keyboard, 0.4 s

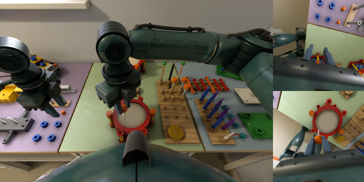R -42 317 217, 0 100 0, 68 0 73, 24. L -270 351 234, 0 100 1, 0 -1 100, 35. Base. Head 0 48. Camera 540, 0 74 67, 100 0 0

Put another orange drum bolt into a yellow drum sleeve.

R> a16 f7 s21 q2 x10
